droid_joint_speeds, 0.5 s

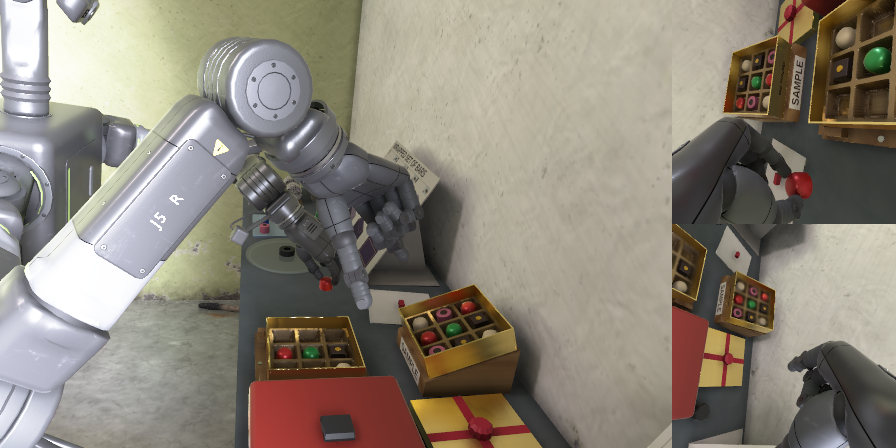R joints 76 68 -25 97 85 -90 -44, 499 -422 327, 44 -29 -85, 56 83 0, 72, tips 15 -12 123, 16 105 124, 6 44 75, -10 40 66, -21 39 60. L joints 82 22 -81 108 36 -83 32, 523 13 98, 33 33 -88, -73 68 -2, 10, tips 15 -29 124, 15 -63 126, 7 -44 65, -10 -42 58, -21 -41 53. Torso joints 232. Base. Camera 362 -855 542, 18 92 -35, 98 -16 8

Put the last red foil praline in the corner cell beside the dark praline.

[0.01, -0.01, 0.00, 0.01, -0.01, -0.01, 0.01, 0.25, 0.000, 0.000, 0.000, 0.000, 0.000, 0.000, 0.000, 0.000, 0.000, 0.000, 0.000, 0.000, 0.000, 0.000, 0.000, -0.05, -0.48, -0.12, -0.45, -0.14, 0.10, 0.07, 1.00, 0.000, 0.000, 0.000, 0.000, 0.000, 0.000, 0.000, 0.000, 0.000, 0.000, 0.000, 0.000, 0.000, 0.000, 0.000, -0.002, 0.000, 0.000, 0.000]
